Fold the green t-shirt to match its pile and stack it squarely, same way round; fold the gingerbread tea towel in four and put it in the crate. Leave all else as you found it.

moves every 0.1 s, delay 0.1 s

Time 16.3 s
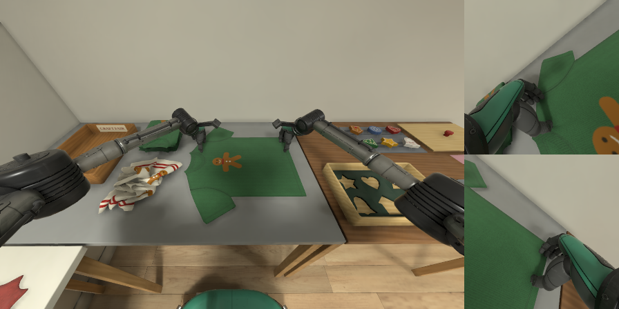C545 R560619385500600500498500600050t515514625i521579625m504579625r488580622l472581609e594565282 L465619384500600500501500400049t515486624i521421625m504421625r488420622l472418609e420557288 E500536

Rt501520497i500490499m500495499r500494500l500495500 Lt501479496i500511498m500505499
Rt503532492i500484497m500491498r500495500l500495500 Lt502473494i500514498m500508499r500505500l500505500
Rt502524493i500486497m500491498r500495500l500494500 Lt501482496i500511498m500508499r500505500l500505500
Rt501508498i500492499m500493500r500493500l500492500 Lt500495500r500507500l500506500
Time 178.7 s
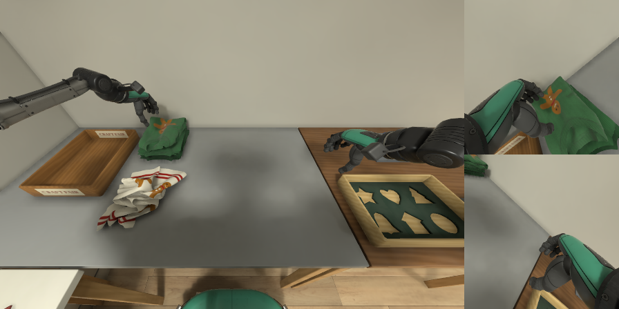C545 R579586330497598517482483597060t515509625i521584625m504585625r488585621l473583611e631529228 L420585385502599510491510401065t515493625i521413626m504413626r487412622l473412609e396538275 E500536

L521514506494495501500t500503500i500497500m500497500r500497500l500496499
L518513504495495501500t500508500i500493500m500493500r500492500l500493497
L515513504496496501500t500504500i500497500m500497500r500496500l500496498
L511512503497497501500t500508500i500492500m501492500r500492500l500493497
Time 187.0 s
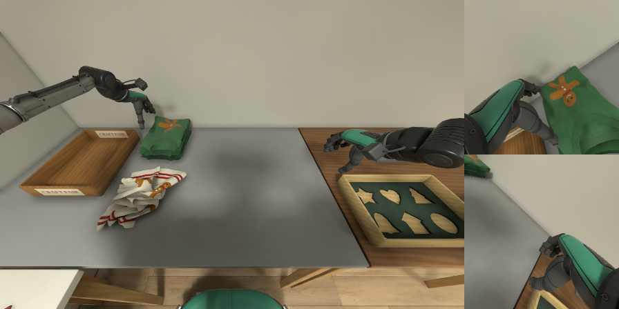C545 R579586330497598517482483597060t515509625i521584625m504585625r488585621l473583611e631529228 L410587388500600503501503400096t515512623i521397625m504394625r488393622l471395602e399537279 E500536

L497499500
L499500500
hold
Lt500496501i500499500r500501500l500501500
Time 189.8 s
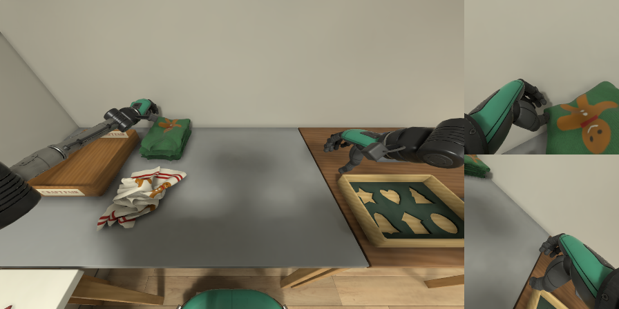C545 R579586330497598517482483597060t515509625i521584625m504585625r488585621l473583611e631529228 L409597409499581559501559419017t515469624i521437625m504436625r487436622l472434609e404556279 E500536

L497513501r500499500
L497513500t500503501r500497500l500497500
L497511500
L497510501
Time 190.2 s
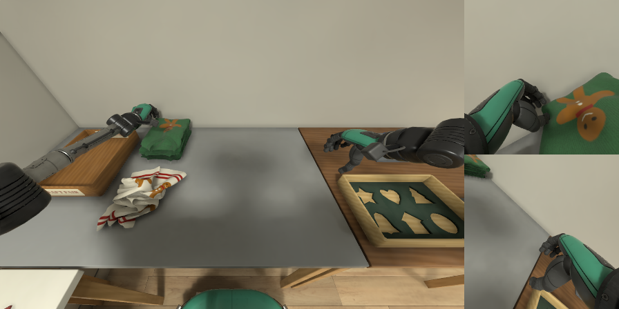C545 R579586330497598517482483597060t515509625i521584625m504585625r488585621l473583611e631529228 L408603409499581558501558419020t515471624i521436625m504436625r487435622l473433609e406558280 E500536

L497507501
L498505500
L499504500
hold
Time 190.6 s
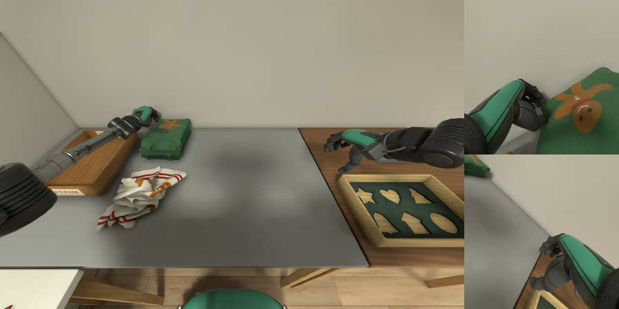C545 R579586330497598517482483597060t515509625i521584625m504585625r488585621l473583611e631529228 L407605409499581559501559419018t516469624i521435625m504436625r487435622l473433609e407559280 E500536

Lt499503501
Lt499504501m500499500
L499501500t498505501
L499499500t498505501r500499500
L499495499t498506501i500499500m500499500l500499500
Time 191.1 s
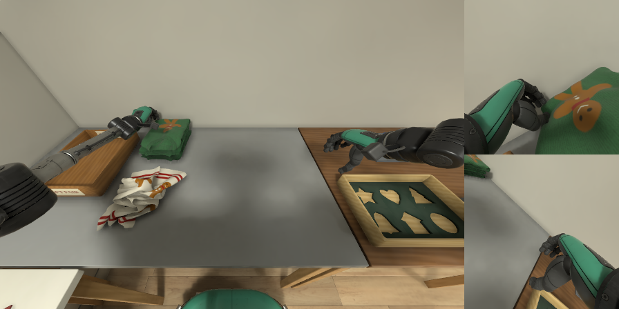C545 R579586330497598517482483597060t515509625i521584625m504585625r488585621l473583611e631529228 L407604409499581558501559419019t516469624i521435625m504435625r487435622l473433609e407559280 E500536

L500490498499500500500
L500486497t499506501r500499500
L500483497498500500500t500503500
L500483496497500500500t501499499i500499500m500499500l500499500
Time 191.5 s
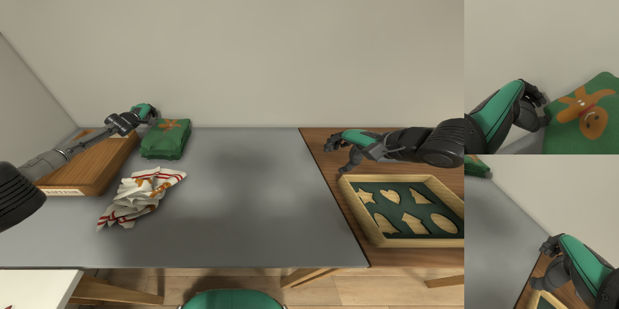C545 R579586330497598517482483597060t515509625i521584625m504585625r488585621l473583611e631529228 L407600408499582557501557418026t514476625i521435625m504435625r487434622l473432609e404555279 E500536

L500482495497500500500t501497499e489479497
L501484494497501500500t501498500i500499500r500499500l500499500
L500485494497501500500t501500500i500499500m500498500r500498500l500498500
L500487492497500500500t500501500i500498500
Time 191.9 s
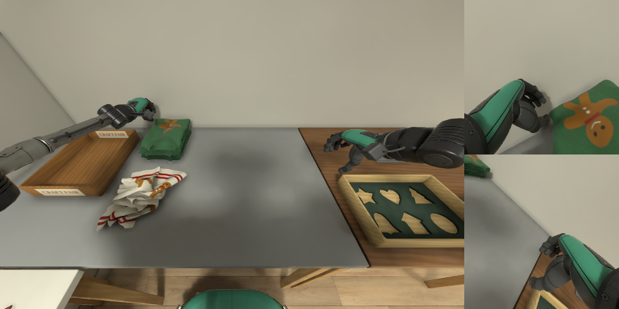C545 R579586330497598517482483597060t515509625i521584625m504585625r488585621l473583611e631529228 L407593406499584554501554416025t515473624i521433625m504433625r487433622l473431609e400548278 E500536

L501488490496500500500i500499500m500499500l500499500
L501489487495500500500t500502500i500498500m500499500r500499500l500498500
L501489483494500500500t500501500i500499500l500499500
L501489479493500500500t500502500i500498500m500498500r500498500l500498500
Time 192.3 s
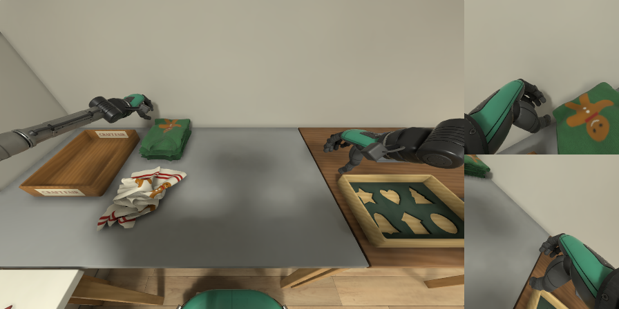C545 R579586330497598517482483597060t515509625i521584625m504585625r488585621l473583611e631529228 L407589401499588548501548412028t515475624i521431625m504432625r487431622l472429609e395543274 E500536

L501489476492501500500t500501500i500499500m500499500r500499500l500499500
L501490475492501500500t500502500i500498500m500498500r500498500l500498500
L501490475492500500500t500501500i500499500m500499500r500499500l500499500e487486485
L501490475492500499500t500503500i500498500m500497500r500498500l500498500
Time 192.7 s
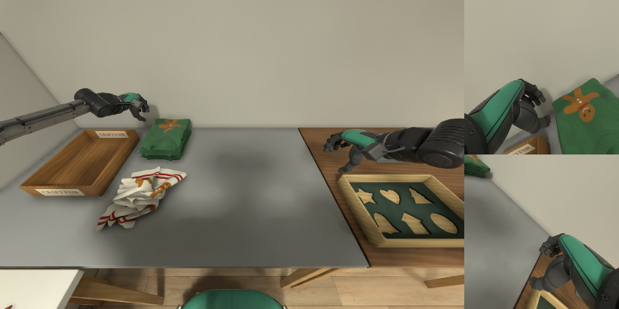C545 R579586330497598517482483597060t515509625i521584625m504585625r488585621l473583611e631529228 L408584390499592539501539408032t515476624i521430625m504430625r487429622l472427609e389538268 E500536

L501491476492501500500t500501500i500499500m500499500r500499500l500499500
L501493478492501500500t500503500i500498500m500498500r500497500l500497500
L501494481493500500500t500501500i500499500r500499500l500499500
L501495486495500500500t500503500i500497500m500497500r500498500l500497500
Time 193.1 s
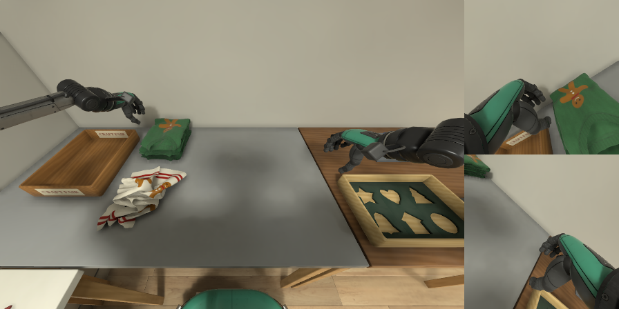C545 R579585330497598517482483597060t515509625i521584625m504585625r488585621l473583611e631529228 L408581381499596529501529404036t515479624i521428625m504428625r487427622l472425609e385535262 E500536

L500496491497500500500i500498500m500498500l500498500
L500498495
hold
hold
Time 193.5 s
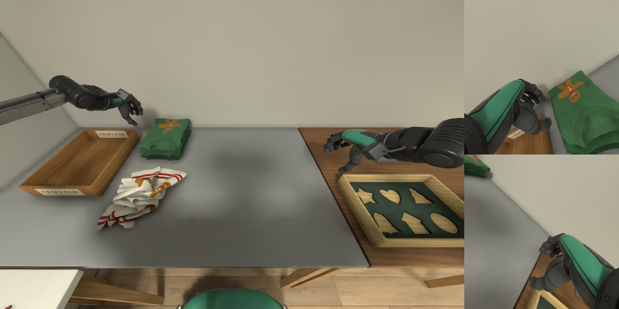C545 R579586330497598517482483597060t515509625i521584625m504585625r488585621l473583611e631529228 L408580378499596526501526404040t515481624i521426625m504426625r487426622l472423609e384534261 E500536

Rl499505499
R498500500m500499500r500499500l499503499 L500500499499501500500
R495500499500499500500m499500500l499504499 L499500497r500499500
R490500499500498500500t500505500i500497500m500499500l500500499 L499500495500501500500
R485500498500497500500t500501500i500499500m500498500r500499500l500503499 L498501493500502500500i500499500m500499500
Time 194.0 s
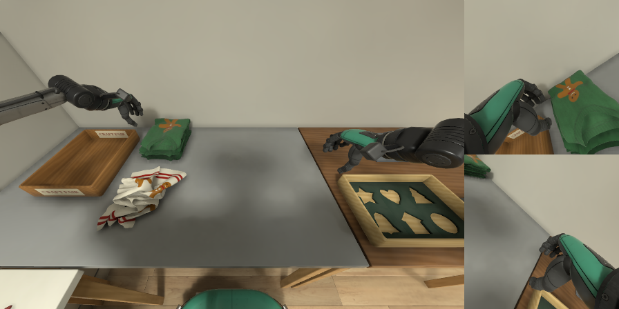C545 R577586330497599517481483597060t515510625i521584625m504584625r488585621l473586610e631530228 L408581377500597526501526403040t515481624i521426625m504426625r487425622l472423609e384534260 E500536

R480500498499496500500t500505500i500497500l500499499 L498502490499503500500
R476500498499495500500t500499500i500499500m500499500r500499500l499504499 L498502488499504500500t500501500r500499500l500499500
R472500498499495500500i500501500l500499499 L497502486499505501500
R470501497499494499500t500499500i500501500m500499500r499499500l499501499 L496503485499505501500
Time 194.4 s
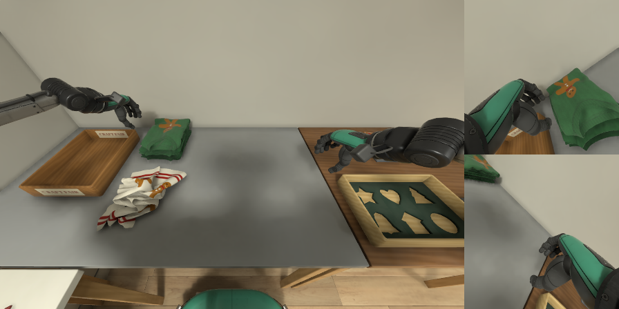C545 R569586329496599516475484595055t515513625i521581625m504583625r488584621l473585610e631536233 L407581373501597525496525403041t515481624i521425625m504425625r487424622l472423609e382535256 E500536

R467501496499493499500l500496500 L496503483498506500500
R464501496499493500500r500498500l499506498 L496503481498506500500
R462501496499493500500t500504500i500497500m500499500r500499500l499504498 L496503479499507501500
R461501496499493500500t500501500i500499500r500499500l499509498e489525527 L496504478498507501500t500501500i500499500m500499500l500499500
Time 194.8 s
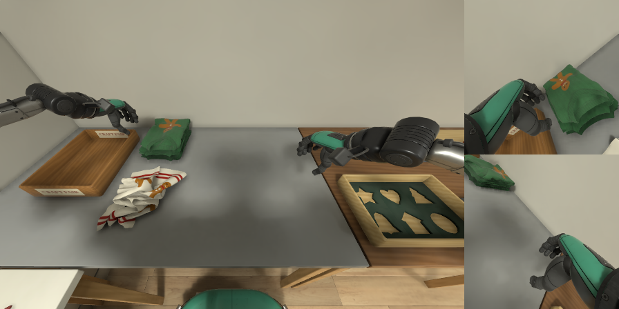C545 R554586327495599514466486593055t515512625i521582625m504582625r487582621l474581611e628547242 L406583365501597523488523403042t515482624i521425625m504425625r487424622l472422609e379535249 E500536

R460501496499492500500t500505500i500497500m500498500l499502498 L495504477498507500500
R460501496499492499500t500500499i500499500m500499500r500499500l499505498 L495504476498508500500r500499500
R459502495499492499500t500499500l500497499 L494505475498509501500
R459501495499492500500t500498500m500499500r500499500l500498500 L494505474497509501500
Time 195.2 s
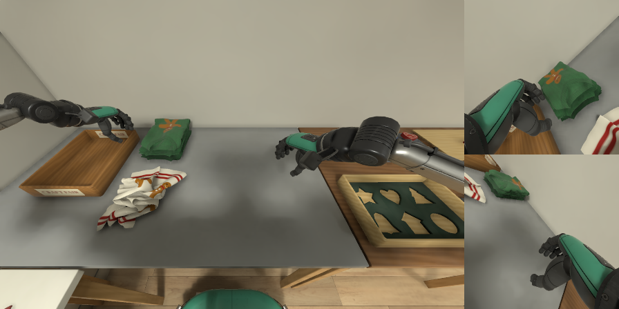C545 R538587326495599512456487589050t515515624i521580625m504581625r487582621l472586609e621557255 L404585356503598520477520405043t514482624i521424625m504424625r487424622l472421609e376536240 E500536

R461501495499492500500l500497500 L494505474497508501500
R462501495499493500500t500501500r500499500 L495504474498508501500t501501500i500499500m500499500l500499500
R463502495499493500500 L495505473498509501500
R465502494499493500500r500498500l500499500 L494505472498509500500r500499500
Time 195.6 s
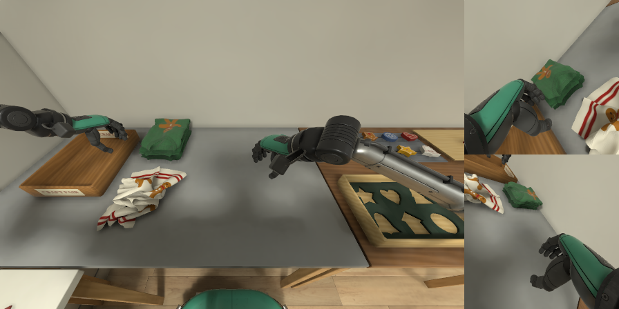C545 R521588323494599509446489583051t515514624i521580625m504580625r487581621l473582609e611565266 L402587344503599517465517408044t515483624i521423625m504423625r487423622l472421609e374536231 E500536

R466502494500494499500t500505500i500497500m500498500 L494505472497509500500
R466502493500494499500t500502500i500498500r500498500l500499500e477507520 L494505473497509501500
R464503491499493500500t500505500i500497500l500498500e476506519 L494505473498509501500
R462504490499493500500t500501500m500498500r500498500 L494505473498509501500t500501500l500499500
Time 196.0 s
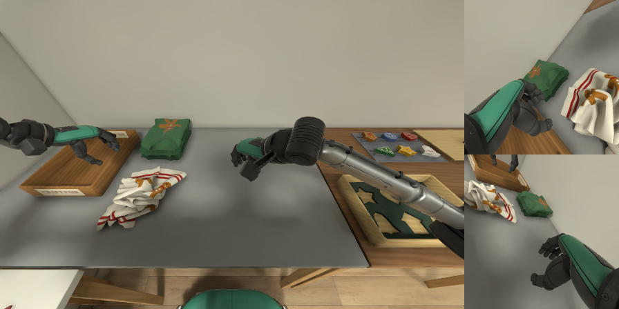C545 R507589320495600508438490578046t515517624i521578625m504578625r487579621l473581609e601568274 L399589333504599513453513413045t515483624i521423625m504423625r487422622l472421609e374536223 E500536

R459505488500492500500t500504500i500497500l500498500 L495505473497509501500e499503482
R458505487500492500500t499500500i500499500m500498500r500498500l500498500 L494505474497509501500i500499500m500499500e500503483
R458506486500492500500t500499500 L494505475498508500500e500504483
R458505485500492500500t500499500r500498500l500498500 L495504476498508500500r500499500
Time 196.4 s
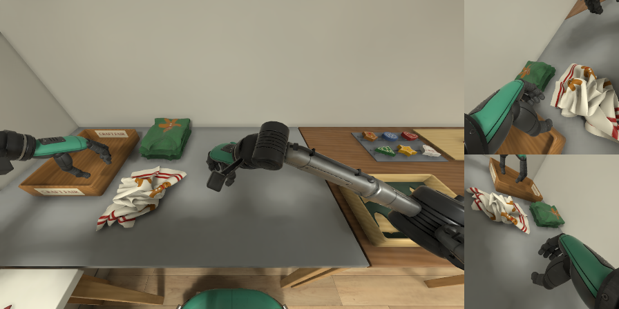C545 R489591315494600506430492571041t515519624i521575625m504576625r487577621l472578609e588572281 L397591321504600509442510419046t515484624i521423625m504422625r487422622l472420609e375536215 E500536

R458506484500492500500i500499500m500499500 L496504476498508501500
R458506484499493500500t500502500i500498500m500498500r500498500l500498500 L495504477498507501500t500501500
R460506485499493500500t500505500i500497500 L495504479498506500500
R461506485500493500500t500502500m500498500r500498500l500498500 L496504481498506500500
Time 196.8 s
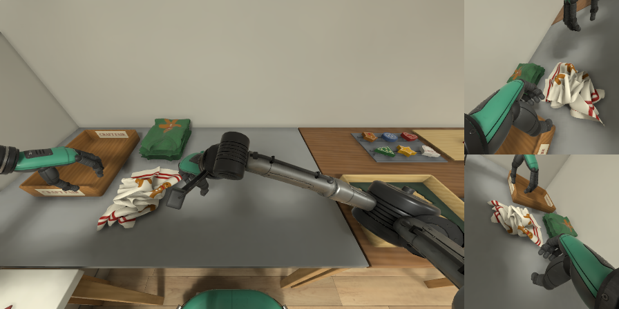C545 R472594308494600505422493562040t515519625i521574625m504574625r487575621l472576609e573574285 L395593311503600507434507425047t515484624i521422625m504422625r487422622l472420609e376537209 E500536

R464506485500493500500t500504500i500498500 L497503482498506501500
R466505486500494501500t500509498i500495499m500497499r500498500l500498500 L497503484498506501500i500499500m500499500r500499500l500499500
R470505487500494501500t500502500i500499500m500499500 L497502486499505501500
R473505489500495500500t500498500i500499500m500498500r500498500l500498500e478498503 L497502487499504500500t500501500
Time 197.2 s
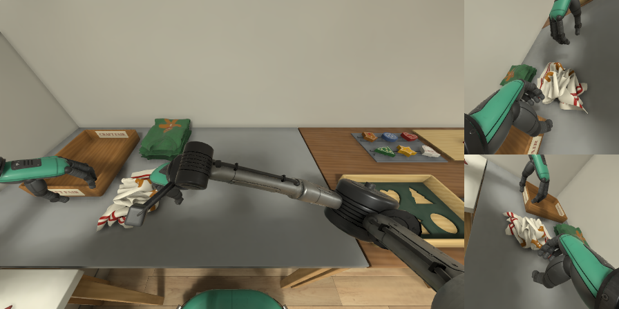C545 R457596302494600504417493555029t515527624i521570625m504572625r487573621l472574609e561575287 L394595304503600504428505431048t515485624i521422625m504421625r487421622l472419609e376537205 E500536

R478504491500496500500t500496501 L498502489499503500500
R482502492500497500500t500499500i500499500m500498500r500498500l500498500 L498502492499503500500i500499500l500499500
R487502494500497501500t500504499i500499500m500499500 L499501495
R492501497t500501500m500499500 L499500497499501500500
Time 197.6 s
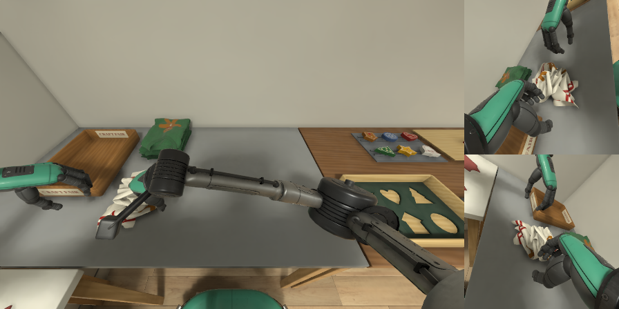C545 R448598298495600504413494550031t515524624i521570625m504570625r488570621l472572609e554574287 L393596300503600503425504434049t515485624i521421625m504421625r487421622l472418609e377537203 E500536

R497500498t500505500i500498500 L500499498
R499499499500500500500t500498500i501500500
Rt500498500
Ri500501500
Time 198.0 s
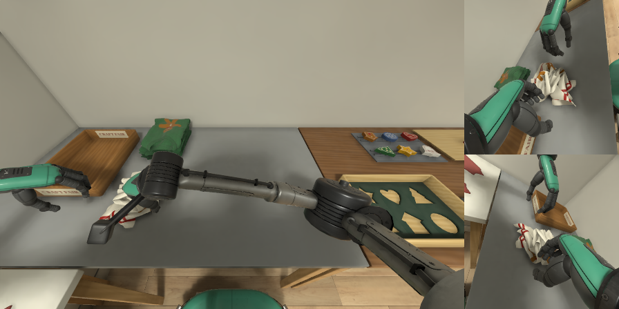C545 R447598297494600504413493549028t515526624i521569625m504569625r488570621l472572609e553574287 L393595299503600502424504435049t515485624i521421625m504421625r487421622l472418609e377537203 E500536

R501500500 Lt500499500r500501500l501501500
L501500499500502500500i500501500m500501500
L502501499500503500500t500498500i500502500m500502500r500502500l500502500
L503502498501506500500t500495500i500503500
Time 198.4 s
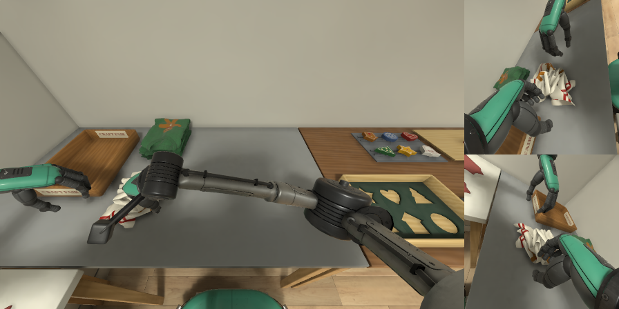C545 R447598297494600504413493549030t515524624i521569625m504569625r488570621l472572609e553574287 L393596299503600502423504437048t515484624i521422625m504422625r487422622l473419609e377537203 E500536

L504502497501509500500t500498500i500502500m500502500r500502500l500502500
L505503496500512500500t500496500i500502500l500502500
L507504496500513499500t501490498i500506499m500504499r500502500l500503500
L508505496500515499500t500498500i500502500m500501500l500502500
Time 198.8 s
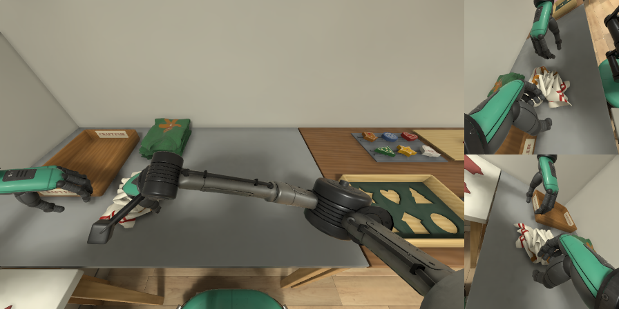C545 R447598297494600504413493549030t515524624i521569625m504569625r488570621l472572609e554574287 L395597297504600502414504449038t515478624i521425625m504425625r487424622l472422609e376537206 E500536

L508505495501516499500t500492499i500505500m500503500r500502500l500502500
L508505494500517499500t499502500i500500501m500500501
L508505494500518499500t500495500i500504500m500502500r500503500l500502500
L508506495500518500500t500504501i500499500
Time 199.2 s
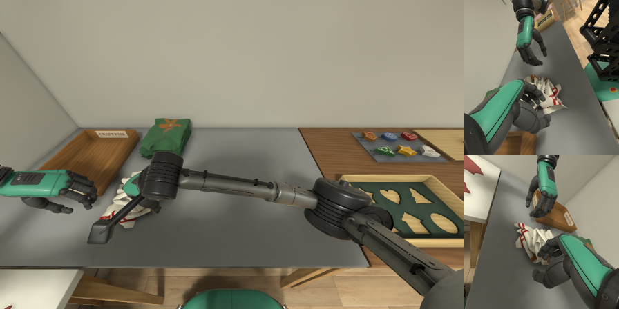C545 R447598297494600504413493549030t515524624i521569625m504569625r488570621l472572609e554574287 L399599295506600501404506472032t515475623i521428626m504426626r487426622l472424609e375537210 E500536

L508507495500517500500t500502501i500501500m500503500r500503500l500502500
L508507495500516499500l500502500
L508507495500514499500t499500500i500502500m500502500r500502500l500503500
L506508495500512499500t500497500i500502500
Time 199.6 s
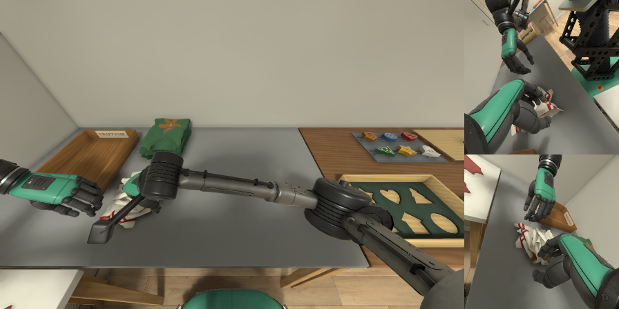C545 R447598297494600504413493549030t515524624i521569625m504569625r488570621l472572609e554574287 L402602293507600500400507495032t515477624i521430626m504429625r487429622l472427609e374537216 E500536

L505508496500510500500t501491498i500504499m500502499r500502500l500502500
L503507498501508500500t500497500i500502500m500501500
L503507499500505500500t501492498i500506499m500503499
L502507499500502500500t499504501i500499500m500501500
